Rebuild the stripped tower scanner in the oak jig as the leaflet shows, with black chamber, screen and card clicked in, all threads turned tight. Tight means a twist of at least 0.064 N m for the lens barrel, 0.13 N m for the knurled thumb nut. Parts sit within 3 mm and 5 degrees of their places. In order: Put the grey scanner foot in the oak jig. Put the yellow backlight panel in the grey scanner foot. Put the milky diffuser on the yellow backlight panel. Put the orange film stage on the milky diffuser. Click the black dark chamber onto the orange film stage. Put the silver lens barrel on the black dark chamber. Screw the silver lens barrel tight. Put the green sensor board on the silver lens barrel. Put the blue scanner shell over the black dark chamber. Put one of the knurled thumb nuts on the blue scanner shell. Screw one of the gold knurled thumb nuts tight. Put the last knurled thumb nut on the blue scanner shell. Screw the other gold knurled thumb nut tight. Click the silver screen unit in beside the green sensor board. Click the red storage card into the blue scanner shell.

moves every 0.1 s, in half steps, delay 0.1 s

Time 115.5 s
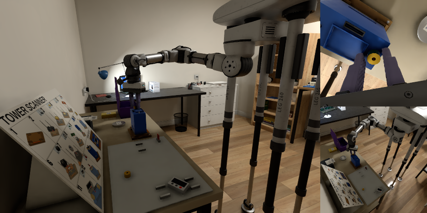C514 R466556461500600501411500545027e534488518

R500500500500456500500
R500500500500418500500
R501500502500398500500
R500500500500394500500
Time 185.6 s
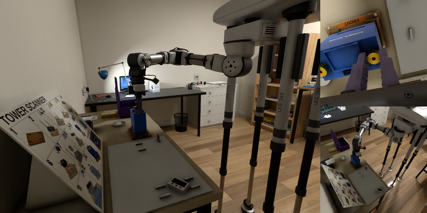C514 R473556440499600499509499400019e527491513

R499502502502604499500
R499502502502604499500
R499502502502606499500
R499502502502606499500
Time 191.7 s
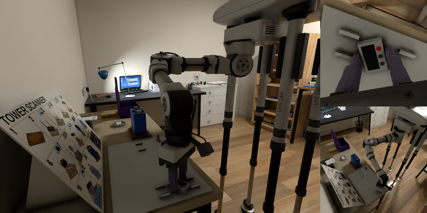C514 R510585350500600501440500420034e501502436

hold
hold
R501486502500498500500
R499464504500496500500
R492446519500486500500
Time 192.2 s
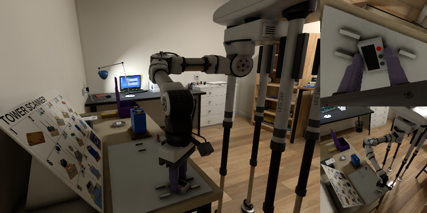C514 R510584350500600501440500420033e501501436

R484440541500470500500
R474448567500454500500
R465460586500440500500e499482591
R461470595500432500500e504488602
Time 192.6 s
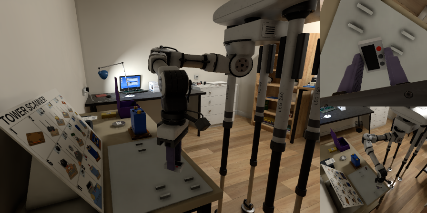C514 R507572358499600500458500409033e501494446

R462472599502428499500e511486603
R462470599502428499500
R462472597500428500500
R460472598500428500500
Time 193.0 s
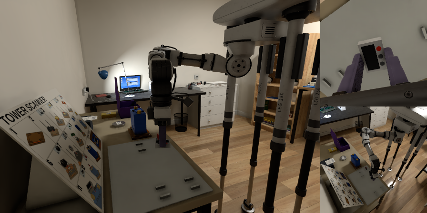C514 R498565382499600500516500401033e505491474

R460472599502428499500
R462470597502428499500
R462472597500428500500
R462472597500428500500
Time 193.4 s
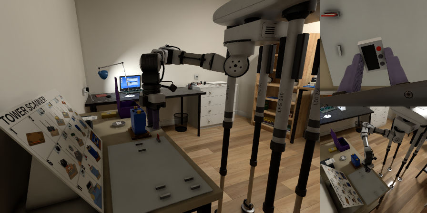C514 R490559401500600500559500419033e510489488

R462472597500428500500
R462470597500428500500
R462472597502428499500
R460470598502428501500
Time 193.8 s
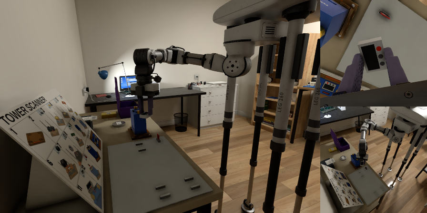C514 R482553422500600499592500460033e520490505

R460472598500428500500
R464478590500434500500
R470490576502442499500
R479508553502458501500
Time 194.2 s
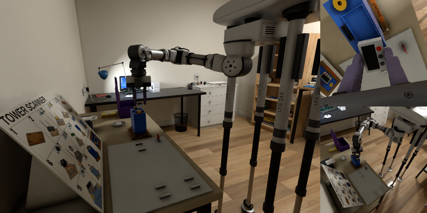C514 R474547443500600499599500511033e530491515

R487528530500478500500
R495530512500492500500
R499518502
hold
